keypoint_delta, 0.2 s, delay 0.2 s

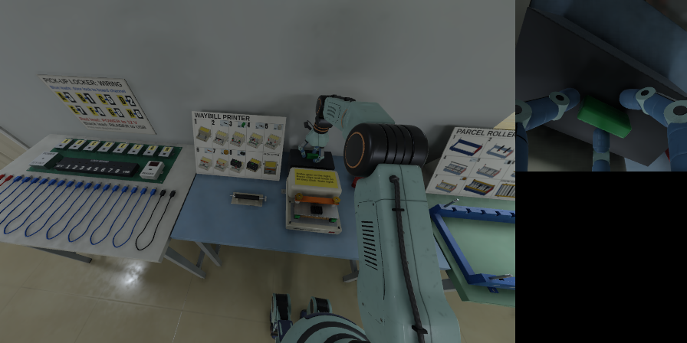R 253 582 566, 0 100 0, 99 0 -11, 44, tips 0 -32 146, 25 15 146, -25 15 146. Base. Camera 692, 0 78 63, 100 0 0

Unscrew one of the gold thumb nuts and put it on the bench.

R500482500504500499496500500t500503500i501501500m500500500 B500500500
